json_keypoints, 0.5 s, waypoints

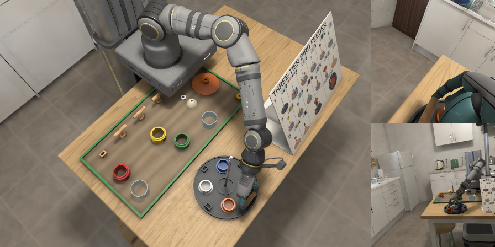R 612 -214 64, 33 -2 -94, -1 -100 2, 37, tips 13 6 105, 13 74 105, 5 38 53. Base. Camera 647 -474 1001, -35 32 -88, 76 65 -7
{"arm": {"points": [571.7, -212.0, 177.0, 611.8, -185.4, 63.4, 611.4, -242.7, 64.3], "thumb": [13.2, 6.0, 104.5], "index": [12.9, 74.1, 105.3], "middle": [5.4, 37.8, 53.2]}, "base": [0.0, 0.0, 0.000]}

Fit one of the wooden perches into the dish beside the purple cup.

{"arm": {"points": [571.9, -212.1, 176.5, 611.8, -183.5, 62.8, 611.5, -245.4, 63.9], "thumb": [13.9, 3.5, 104.5], "index": [12.8, 77.4, 105.1], "middle": [5.4, 37.8, 53.1]}, "base": [0.2, 0.0, 0.000]}
